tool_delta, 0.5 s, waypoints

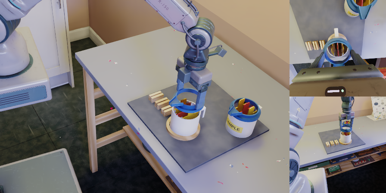R 179 713 823, 1 100 1, 53 0 -85, 84. Base. Camera 1687, 4 66 75, 100 -6 0

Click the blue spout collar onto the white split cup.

R499500512499499500490 B500500500
